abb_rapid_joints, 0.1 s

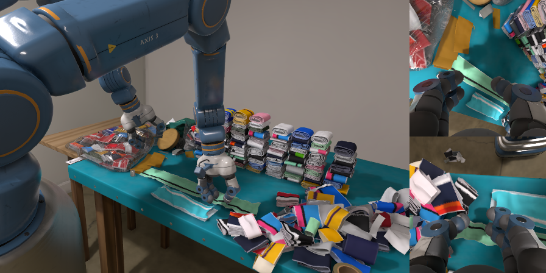R joints 5 59 -3 91 -51 40 -49, 511 -242 829, -3 -22 -98, 8 97 -22, 24, tips 0 -24 116, 15 23 118, -15 23 118. L joints -16 56 -16 94 30 8 105, 600 64 901, 41 -22 -88, 53 -72 44, 41, tips 0 32 116, 15 -31 117, -15 -33 118. Torso joints 225. Camera -112 -516 1231, 83 44 -33, 48 -88 5
T_ROB_R: MoveAbsJ [4.7,58.5,-3.0,90.9,-50.6,40.4,-48.9], vmax, fine, tool0;
T_ROB_R: g_MoveTo 24.0;
T_ROB_R: Set_thumb [0.0,-23.8,116.0];
T_ROB_R: Set_index [14.9,22.6,117.8];
T_ROB_R: Set_middle [-15.1,23.1,117.7];
T_ROB_L: MoveAbsJ [-15.6,56.0,-15.8,94.3,29.8,8.1,105.3], vmax, fine, tool0;
T_ROB_L: g_MoveTo 41.2;
T_ROB_L: Set_thumb [0.0,31.9,116.1];
T_ROB_L: Set_index [15.3,-30.6,117.4];
T_ROB_L: Set_middle [-15.3,-33.3,117.6];
Set_torso [224.6];

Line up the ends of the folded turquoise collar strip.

T_ROB_R: MoveAbsJ [4.7,58.6,-2.9,90.8,-50.5,40.6,-49.0], vmax, fine, tool0;
T_ROB_R: g_MoveTo 24.3;
T_ROB_R: Set_thumb [0.0,-23.8,116.4];
T_ROB_R: Set_index [14.8,22.7,117.8];
T_ROB_R: Set_middle [-15.5,23.4,117.5];
T_ROB_L: MoveAbsJ [-17.0,53.5,-16.9,96.6,29.8,8.9,105.6], vmax, fine, tool0;
T_ROB_L: g_MoveTo 40.4;
T_ROB_L: Set_thumb [0.0,32.4,116.0];
T_ROB_L: Set_index [15.3,-30.7,117.3];
T_ROB_L: Set_middle [-15.3,-30.3,117.6];
